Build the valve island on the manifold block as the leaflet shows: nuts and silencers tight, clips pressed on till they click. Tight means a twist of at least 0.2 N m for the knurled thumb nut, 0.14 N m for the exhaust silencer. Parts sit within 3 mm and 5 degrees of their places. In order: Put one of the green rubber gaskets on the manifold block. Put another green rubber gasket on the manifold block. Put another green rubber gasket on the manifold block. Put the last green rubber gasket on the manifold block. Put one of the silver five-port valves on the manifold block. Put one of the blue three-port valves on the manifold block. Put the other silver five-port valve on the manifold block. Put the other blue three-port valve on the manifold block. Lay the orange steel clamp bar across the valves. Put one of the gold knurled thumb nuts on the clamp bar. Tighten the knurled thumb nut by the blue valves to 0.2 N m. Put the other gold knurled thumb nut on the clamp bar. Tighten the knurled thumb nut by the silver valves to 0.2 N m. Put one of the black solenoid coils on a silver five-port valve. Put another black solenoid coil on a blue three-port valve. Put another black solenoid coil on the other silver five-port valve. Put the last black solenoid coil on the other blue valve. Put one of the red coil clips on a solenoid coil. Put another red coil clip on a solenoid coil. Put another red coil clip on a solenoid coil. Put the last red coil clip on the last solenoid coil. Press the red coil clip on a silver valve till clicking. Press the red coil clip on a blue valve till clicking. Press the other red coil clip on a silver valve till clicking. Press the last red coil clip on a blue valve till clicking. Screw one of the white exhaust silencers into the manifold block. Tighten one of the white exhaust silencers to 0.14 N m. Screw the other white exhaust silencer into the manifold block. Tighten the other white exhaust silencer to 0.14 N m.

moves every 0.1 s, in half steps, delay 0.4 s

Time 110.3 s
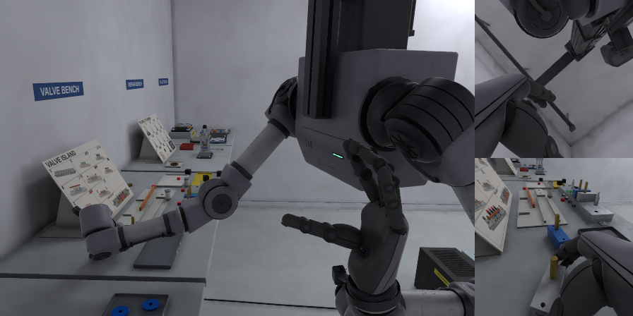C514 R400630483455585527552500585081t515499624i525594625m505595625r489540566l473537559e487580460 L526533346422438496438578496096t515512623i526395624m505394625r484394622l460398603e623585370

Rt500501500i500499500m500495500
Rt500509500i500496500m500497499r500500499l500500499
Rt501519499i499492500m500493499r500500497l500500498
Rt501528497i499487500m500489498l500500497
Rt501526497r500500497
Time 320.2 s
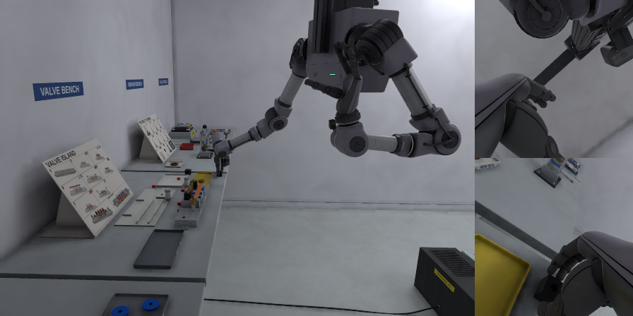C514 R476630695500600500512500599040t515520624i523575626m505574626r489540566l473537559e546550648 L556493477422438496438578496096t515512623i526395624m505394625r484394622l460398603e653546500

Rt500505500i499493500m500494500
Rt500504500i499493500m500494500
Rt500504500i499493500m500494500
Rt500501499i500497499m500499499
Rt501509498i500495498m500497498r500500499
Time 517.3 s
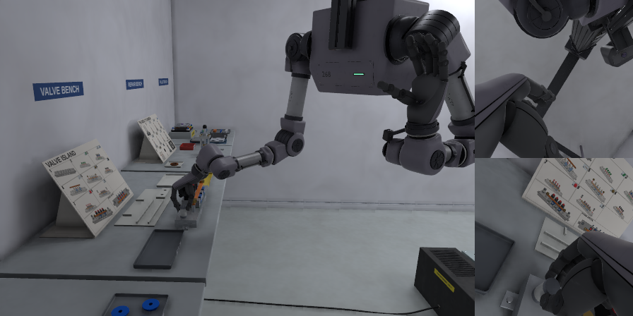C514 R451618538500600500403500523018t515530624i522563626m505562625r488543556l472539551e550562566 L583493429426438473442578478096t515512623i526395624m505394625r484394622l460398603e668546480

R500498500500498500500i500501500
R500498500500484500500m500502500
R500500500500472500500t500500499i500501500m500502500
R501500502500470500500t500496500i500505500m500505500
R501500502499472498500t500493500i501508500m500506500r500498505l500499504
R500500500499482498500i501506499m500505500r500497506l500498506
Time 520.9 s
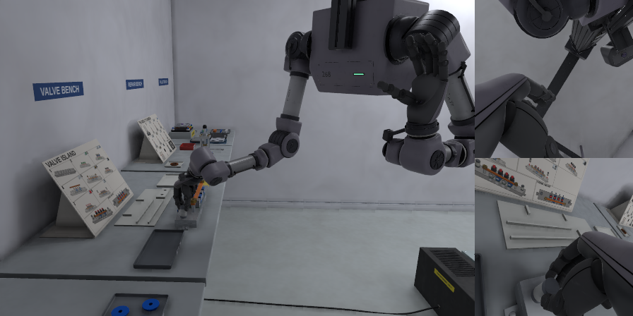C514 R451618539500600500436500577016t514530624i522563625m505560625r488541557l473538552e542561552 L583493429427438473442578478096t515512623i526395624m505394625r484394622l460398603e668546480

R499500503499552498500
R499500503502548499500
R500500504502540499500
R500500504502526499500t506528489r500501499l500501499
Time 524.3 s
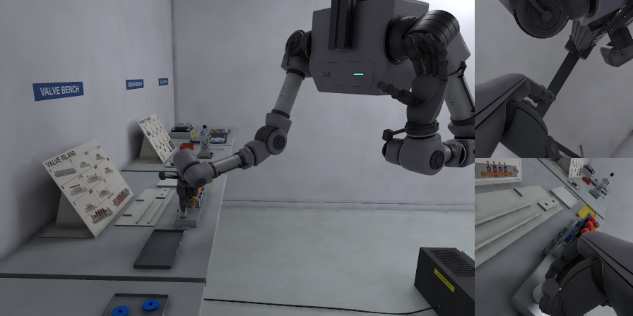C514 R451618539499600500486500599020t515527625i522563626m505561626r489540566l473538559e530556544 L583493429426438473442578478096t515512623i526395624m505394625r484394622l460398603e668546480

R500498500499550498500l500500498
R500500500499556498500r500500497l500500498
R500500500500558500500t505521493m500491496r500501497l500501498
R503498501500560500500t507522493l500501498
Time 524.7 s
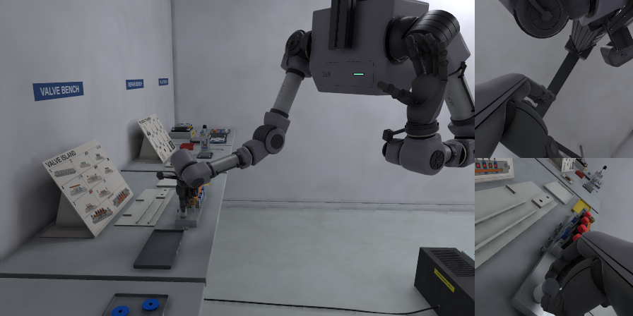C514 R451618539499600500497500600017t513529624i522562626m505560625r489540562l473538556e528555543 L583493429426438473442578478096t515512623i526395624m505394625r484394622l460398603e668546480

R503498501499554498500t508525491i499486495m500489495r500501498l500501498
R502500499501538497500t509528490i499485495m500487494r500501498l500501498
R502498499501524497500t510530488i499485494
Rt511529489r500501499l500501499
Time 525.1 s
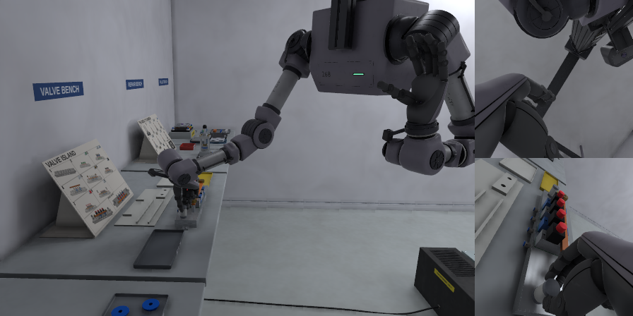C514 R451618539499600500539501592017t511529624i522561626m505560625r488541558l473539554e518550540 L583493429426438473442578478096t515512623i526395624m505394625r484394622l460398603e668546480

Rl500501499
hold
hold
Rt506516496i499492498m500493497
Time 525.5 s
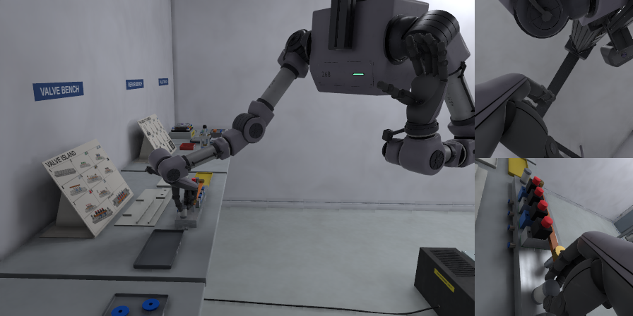C514 R451618539500600500561500579016t510529624i522561626m505560625r488542556l472540552e510545538 L582493429426438473442578478096t515512623i526395624m505394625r484394622l460398603e668546480

R502500499t499500500i500499500m500499500
R501500497t500499500i500501500m500501500
R501500497498496501500
R501500497498476501500t501500500i500501500m500501500
R499500498500452500500t501499500m500501500
R499500498500432500500t501496499i500504499m500505499l500499501
R499500498501420502500t502494500i501508499m500509500r500498505l500499504
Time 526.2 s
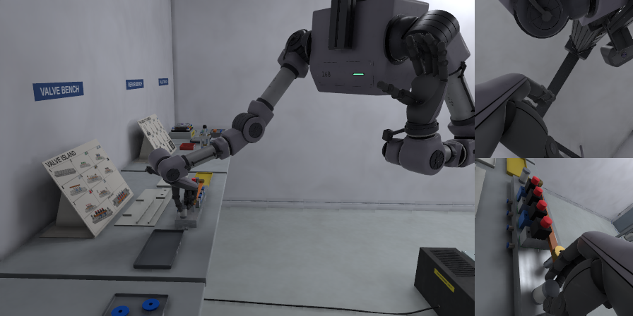C514 R451618539500600500561500579019t509527625i522562626m505561626r488543556l472540551e509544538 L583493429426438473442578478096t515512623i526395624m505394625r484394622l460398603e668546480

R500500500501416502500t503495500i501509499m500509500r500499505l501497505
R502502499501418502500t503498500i500505500m500505500r500499505l501498506
R501500502501430502500i500501500r500499505
R501500502501448502500t502501500r500499505l500500503
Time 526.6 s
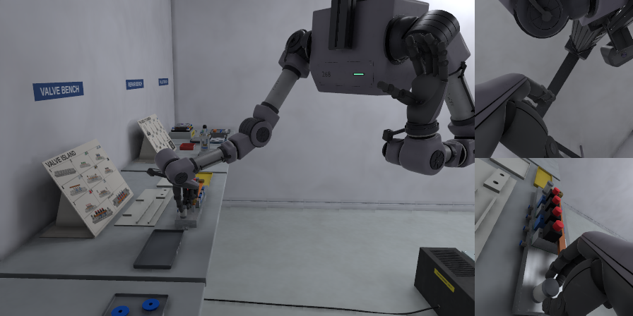C514 R451618538500600499532501595023t511526624i522565626m505563625r488543556l472540551e517550539 L583493429427438473442578478096t515512623i526395624m505394625r484394622l460398603e668546480

R498500501501472502500i500499500l500500502
hold
R499500498498500501500
hold
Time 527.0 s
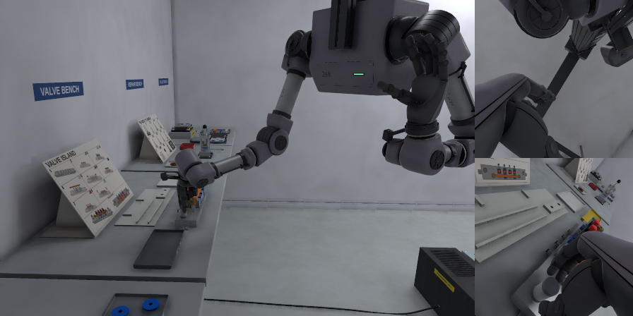C514 R451618538500600500473500596035t514522624i523572625m505571625r489541562l473537557e532558545 L583493429426438473442578478096t515512623i526395624m505394625r484394622l460398603e668546480

Rt500501500i500499500m500499500
R501500502t500504500i500495500m500495500
Rt500504500
Rt500504500i500495500m500495500
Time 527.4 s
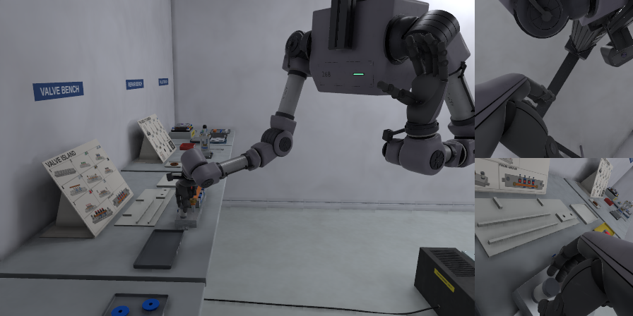C514 R451618538500600500461500592034t515523624i523571625m505571625r489540566l473537559e536559547 L583493429426438473442578478096t515512623i526395624m505394625r484394622l460398603e668546480

Rt500504500i500495500m500495500
Rt500504500i500495500m500495500
R498500501499502498500t500504500i500497500m500495500
Rt500499500i500501500m500495500
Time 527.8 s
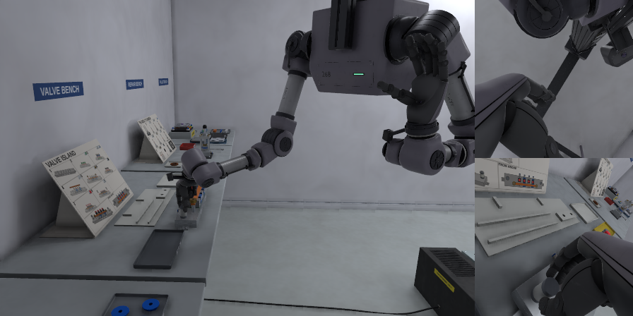C514 R451618538500600500461500592026t515526624i522567625m505567625r489540566l473537559e536559547 L583493429426438473442578478096t515512623i526395624m505394625r484394622l460398603e668546480

R500500500500500500500t500502500i500498500m500499500
Rt501513497i499493498m500496498r500500499l500500499
R500500500500502500500t502522493i499488497m500492496r500500497l500500497
R500500500500512500500t502518494i499491497m500493496
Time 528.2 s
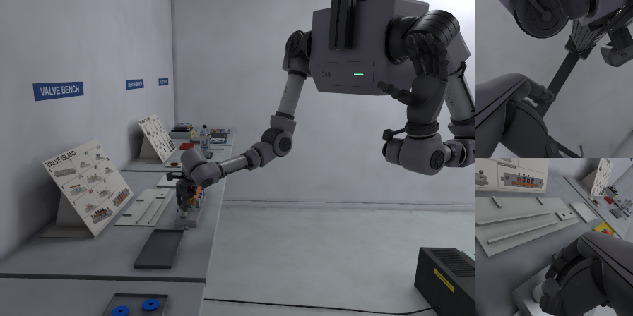C514 R451618539500600499462501593020t515528625i522564626m505562625r489540566l473537559e535559547 L583493429426438473442578478096t515512623i526395624m505394625r484394622l460398603e668546480

R501500502500526500500t503520493i499489496m500492496r500500497
R501500502500540500500r500500497l500500498
R501500502500548500500t504521493l500500498
R501498502501550497500t506524492i499488496m500491496r500500497l500500498
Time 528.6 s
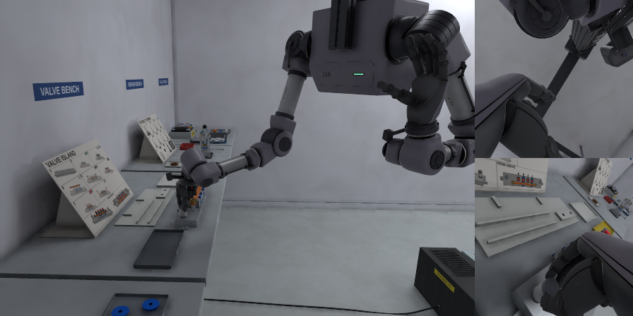C514 R451618539500600499464501593017t514530624i522563626m505561625r489540564l473538557e535559547 L583493429426438473442578478096t515512623i526395624m505394625r484394622l460398603e668546480

R501498502501552497500t508526490i499487496m500489495r500501497l500501498
R503500501500552500500t509528490l500501498
R501498502500554500500t510527489i499486495r500501498l500501498
R499498503499554498500t511527490r500501498l500501498
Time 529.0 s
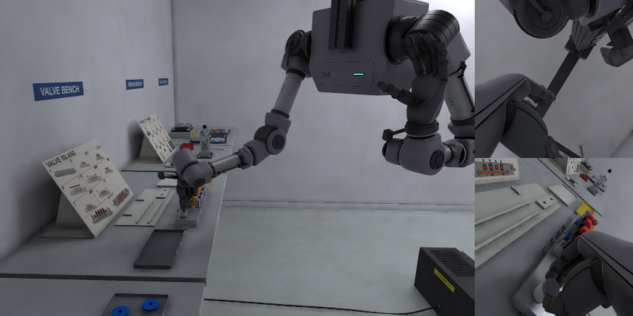C514 R451618539499600499494501600017t511530624i522562625m505561625r489540561l473538555e529556544 L583493429427438473442578478096t515512623i526395624m505394625r484394622l460398603e668546480

R496498502500552500500i499485495m500494498
R496496505500552500500
R494496506500552500500t512525490i499484494m500498499r500501499l500501499
R492496507502542499500
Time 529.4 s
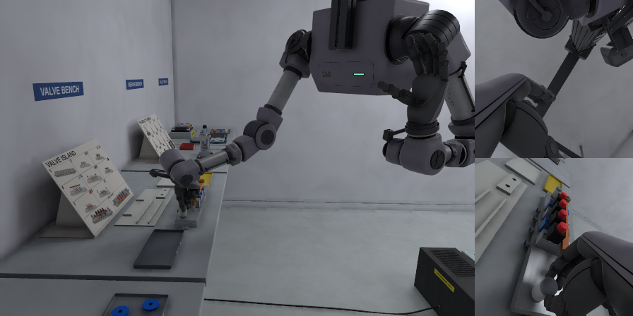C514 R452618538500600499533501594013t510532623i522563625m505557623r488542557l473539553e519551540 L583493429426438473442578478096t515512623i526395624m505394625r484394622l460398603e668546480

R491496509502526499500
R492496511500514500500t513521491m500497498
hold
hold
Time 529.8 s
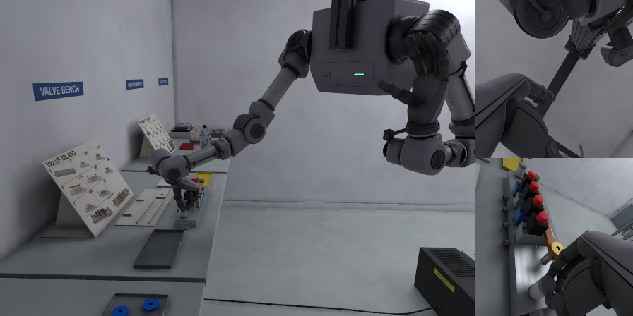C514 R453619537500600499566501575008t510535623i522563625m505553621r488543556l472540551e510545538 L583493429426438473442578478096t515512623i526395624m505394625r484394622l460398603e668546480

Rt510516495i499488496
Rt504505499i500496499m500501501
Rt499500500i500501500
Rt500500499m500502501
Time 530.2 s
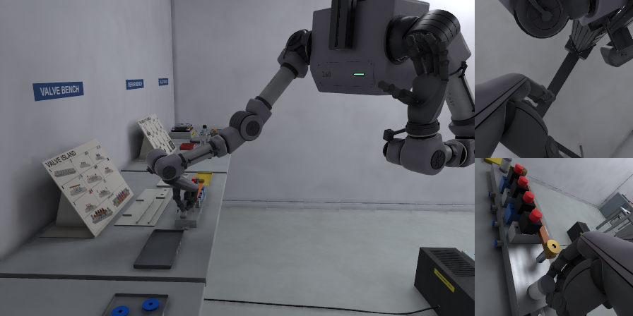C514 R453619537501600499572500569006t510536622i522562625m505550620r488543556l472540551e507543538 L583493429426438473442578478096t515512623i526395624m505394625r484394622l460398603e668546480

Rt502500500i500501500m500503501
Rt503500500i500501500m500503500
Rt503498500i500503500m500505501
Rt505493501i501507500m500513503r500499503l500499502
Rt507491501m500519504r500498506l501498505
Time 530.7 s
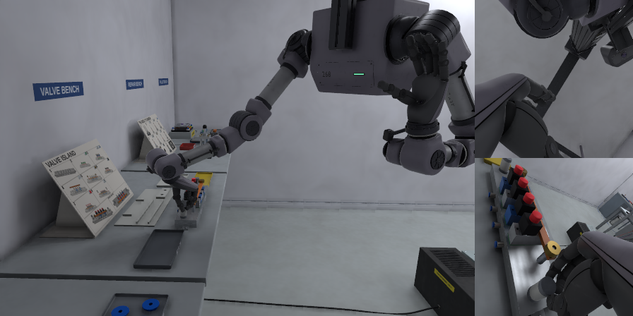C514 R452619538501600499572500569009t507533622i522564625m505551620r488543556l472540551e507542538 L583493429426438473442578478096t515512623i526395624m505394625r484394622l460398603e668546480

Rt509491501m500520504r500497507l501497506
Rt508494501i500501500m500509502r500498506l500499505
Rt502499501m500501501r500499504l500500504
Rt499502500m500497500r500500503
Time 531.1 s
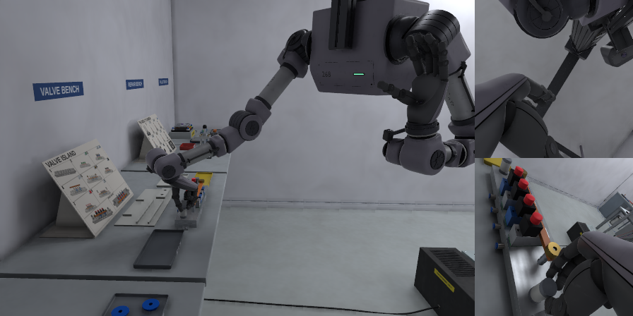C514 R452618538501600500573500569022t509527623i522568625m505560622r488542557l472539552e507542538 L583493429426438473442578478096t515512623i526395624m505394625r484394622l460398603e668546480

Rt497503500
R500498500
R500484500500494500500
R500472500500486500500
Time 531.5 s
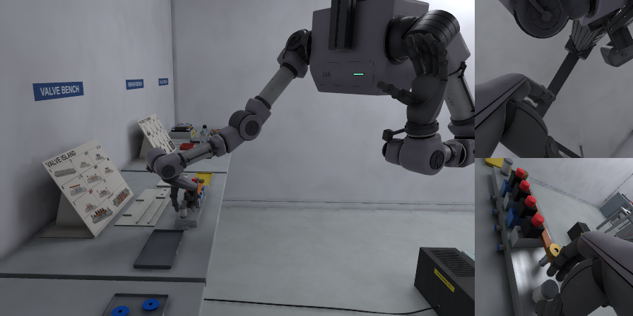C514 R452618539500600499572500569036t517521624i523571625m505572625r489540564l473538558e506542539 L583493429426438473442578478096t515512623i526395624m505394625r484394622l460398603e668546480

R502474499500476500500
R498478496500468500500
R489476481500468500500
R479470461501474502500
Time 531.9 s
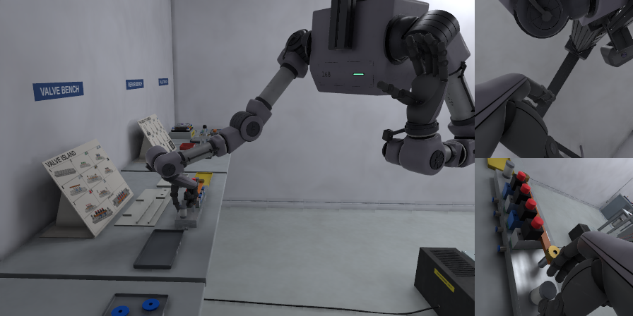C514 R451616539500600499570500571033t515523624i523571625m505571625r489540566l473538559e507543539 L583493429427438473442578478096t515512623i526395624m505394625r484394622l460398603e668546480

R466466439501484502500
R459466426
R461468433500500500500
R471476447
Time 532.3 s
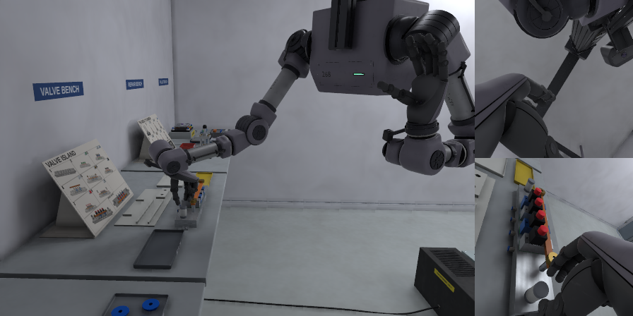C514 R450610536500600499552500585033t515523624i523571625m505571625r489540566l473538559e512547539 L583493429426438473442578478096t515512623i526395624m505394625r484394622l460398603e668546480

R486486471
R495496491
hold
hold
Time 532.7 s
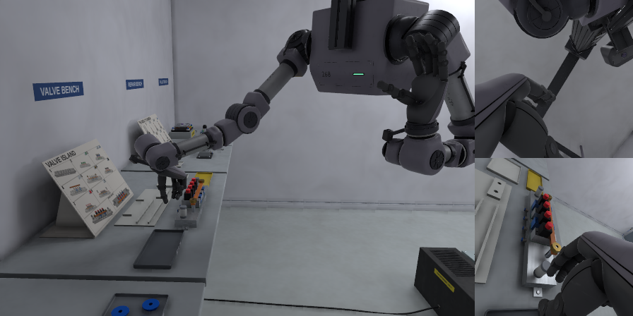C514 R442603521500600500548500587033t515523624i523571625m505571625r489540566l473538559e504535527 L583493429427438473442578478096t515512623i526395624m505394625r484394622l460398603e668546480

hold
hold
hold
hold
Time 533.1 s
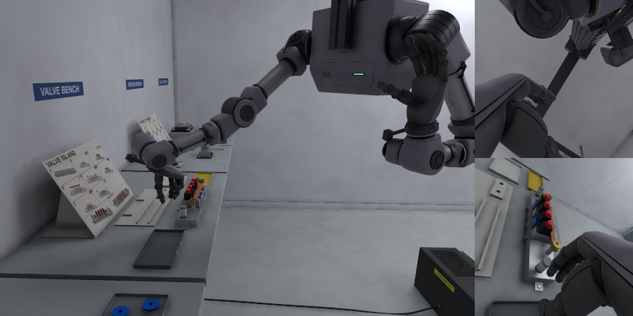C514 R441602519500600500549500587033t515523624i523571625m505571625r489540566l473538559e501529523 L583493429427438473442578478096t515512623i526395624m505394625r484394622l460398603e668546480

hold
hold
hold
hold
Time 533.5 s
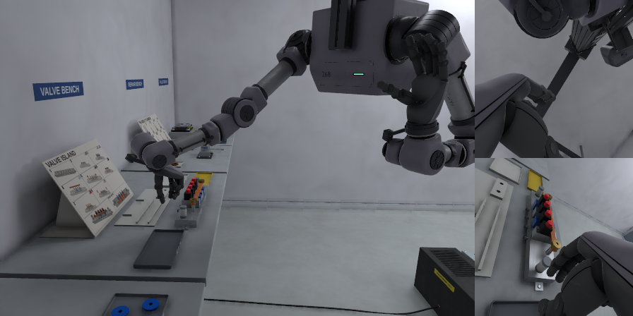C514 R441602519500600500549500587033t515523624i523571625m505571625r489540566l473538559e501530523 L583493429426438473442578478096t515512623i526395624m505394625r484394622l460398603e668546480

hold
hold
hold
hold
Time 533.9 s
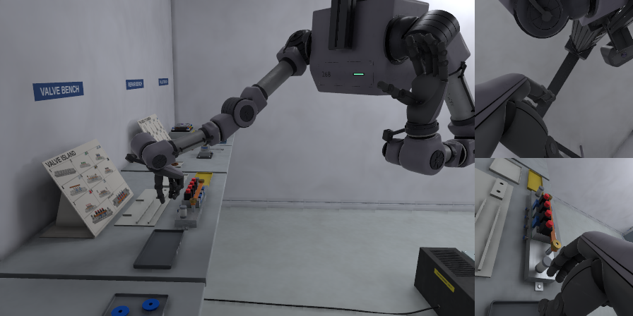C514 R441602519500600500549500587033t515523624i523571625m505571625r489540566l473538559e501530523 L583493429426438473442578478096t515512623i526395624m505394625r484394622l460398603e668546480

done
